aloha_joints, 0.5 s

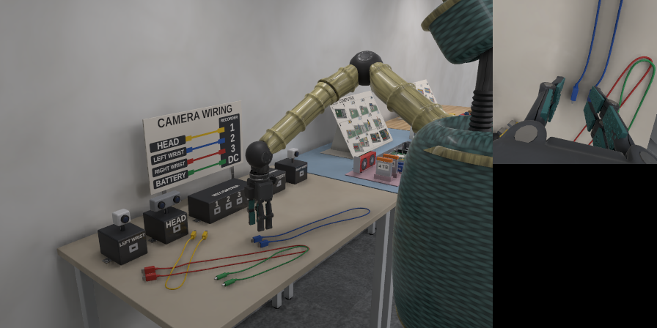R joints 122 25 50 112 -69 -58 3, 662 -32 887, 0 1 -100, -92 38 1, 47. Torso joints 576. Base. Camera -122 969 1485, 61 -73 -30, -77 -63 -3
[2.128, 0.433, 0.875, 1.952, -1.197, -1.011, 0.053, 0.42, 0.576, 0.000, 0.000, 0.000]

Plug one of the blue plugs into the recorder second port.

[2.005, 0.472, 0.943, 1.827, -1.018, -1.117, -0.173, 0.20, 0.577, 0.000, 0.000, 0.000]
